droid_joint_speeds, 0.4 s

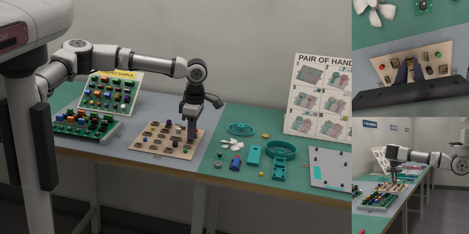R joints -4 99 97 84 81 84 13, 700 -355 835, 0 1 -100, -100 4 0, 15. Torso joints 560. Camera -449 -550 1427, 89 19 -41, 23 -97 5

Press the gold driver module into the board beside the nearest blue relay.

[-0.14, 0.10, -0.09, 0.13, -0.08, 0.07, 0.00, 1.00, 0.000]
